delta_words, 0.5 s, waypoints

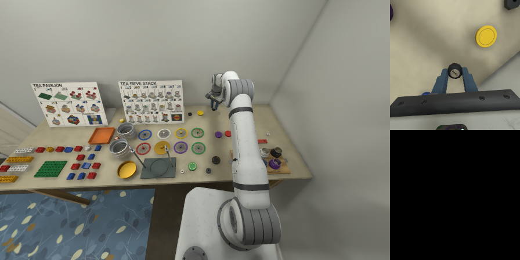R 143 655 746, 0 100 0, -74 0 67, 29. Base. Head 8 51. Camera 731, 0 78 63, 100 0 0

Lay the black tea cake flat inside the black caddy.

R right 137 up 18 near 138 tipaway 0 close 9 B500500500
